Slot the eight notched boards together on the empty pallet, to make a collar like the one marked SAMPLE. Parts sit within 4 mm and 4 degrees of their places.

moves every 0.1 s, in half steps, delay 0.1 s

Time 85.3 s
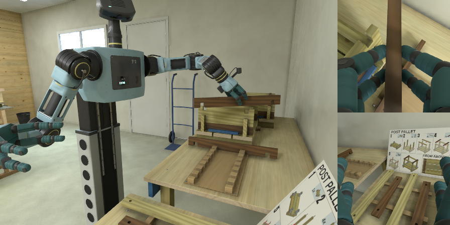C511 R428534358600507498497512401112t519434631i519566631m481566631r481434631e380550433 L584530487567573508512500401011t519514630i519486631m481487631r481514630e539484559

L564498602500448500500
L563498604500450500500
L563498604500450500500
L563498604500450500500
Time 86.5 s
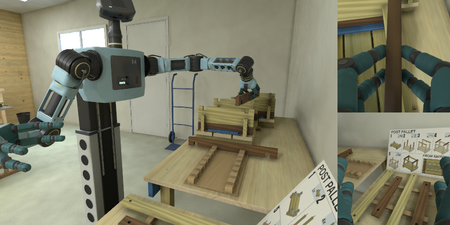C511 R428534358600507498497512401112t519434631i519566631m481566631r481434631e380550433 L615531538537574556583501445011t519514630i519486631m481487631r481514630e539486560

L516524535
hold
hold
hold
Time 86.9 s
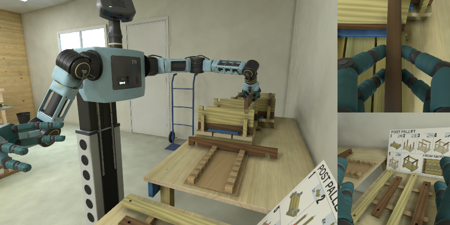C511 R428534358600507498497512401112t519434631i519566631m481566631r481434631e380550433 L619535545530574561589501455011t519514630i519486631m481487631r481514630e540488556

hold
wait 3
L496498498
hold
hold
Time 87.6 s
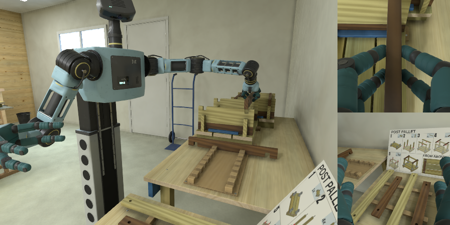C511 R428534358600507498497512401112t519434631i519566631m481566631r481434631e380550433 L619536546530573561589500455011t519514630i519486631m481487631r481514630e540488556

L496504498501498503500
L496510498500498504500
L496520498500498504500
L498526499
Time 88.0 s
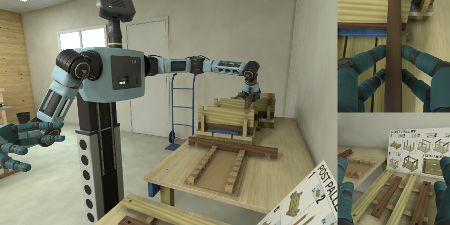C511 R428534358600507498497512401112t519434631i519566631m481566631r481434631e380550433 L619536545529574561590501456011t519514630i519486631m481487631r481514630e540489555

L497530501
L497532501
L497530501
L497528501
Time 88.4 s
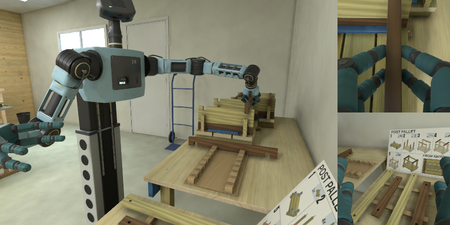C511 R428534358600507498497512401112t519434631i519566631m481566631r481434631e380550433 L619542545528574561590503456011t519514630i519486631m481487631r481514630e540491554

L498526499
L498526499
L498526499
L497522501
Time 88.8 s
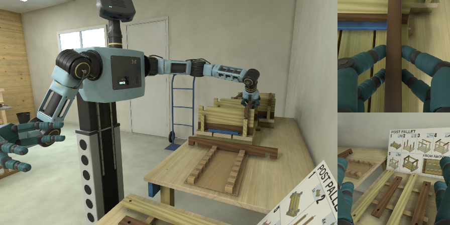C511 R428534358600507498497512401112t519434631i519566631m481566631r481434631e380550433 L619547545528574562590503456011t519514630i519486631m481487631r481514630e540493553

hold
L496506500
hold
hold
L498502499t500481491i500533480m500532480r500469481
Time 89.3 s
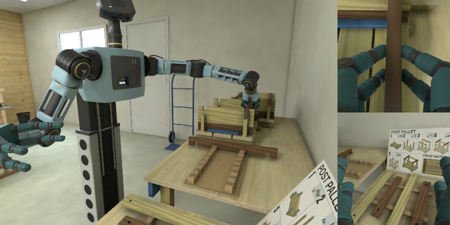C511 R428534358600507498497512401112t519434631i519566631m481566631r481434631e380550433 L619549545528574561590502456011t519514630i519486631m481487631r481514630e540494552

Lt500493497i500512495m500512495r500488495
L498500499t500501500i500499500m500499500r500501500
Lt500503500i500497500m500497500r500503500
Lt500505500i500495500m500495500r500505500
Lt500506500i500494500m500493500r500506500
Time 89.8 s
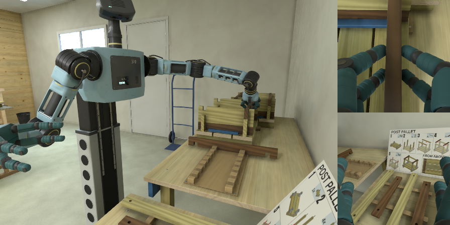C511 R428534358600507498497512401112t519434631i519566631m481566631r481434631e380550433 L619549545528574561590502456016t519516630i519484631m481484631r481516630e540494552

Lt500504501i500495500
Lt500502501m500497500
L496494503t500501501
L498476504
